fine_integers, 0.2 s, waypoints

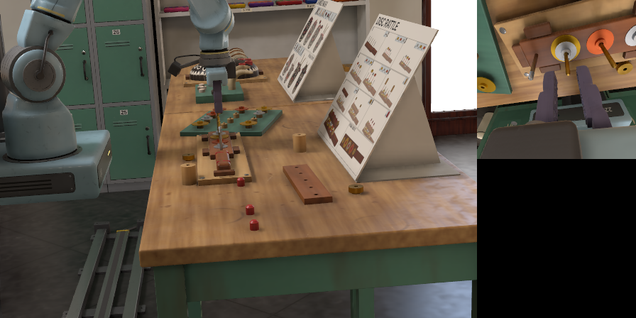R 443 53 93, 0 0 -100, -1 -100 0, 21. Base. Camera 392 -1677 405, 5 97 -25, 100 -7 -6
44297,5277,9258,-31412,139,-35,2101,0,0,0

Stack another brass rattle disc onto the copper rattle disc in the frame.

45309,7163,10958,-31425,122,-10,2101,-2,-3,0
